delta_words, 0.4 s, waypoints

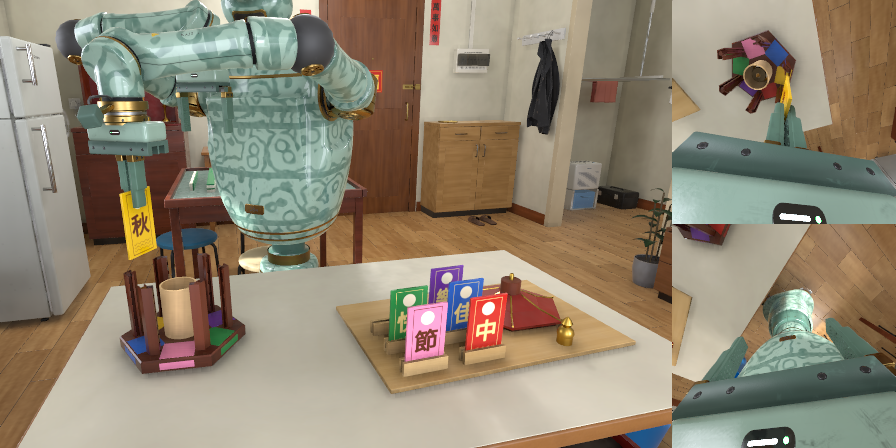R -286 67 1012, 0 100 0, -89 0 45, 110. L -320 159 698, 0 100 0, -95 0 32, 3. Base. Camera 403, 0 28 96, 100 0 0

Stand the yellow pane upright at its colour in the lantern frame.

R right 0 L right 1 down 62 tipaway 0 close 3 B500500500
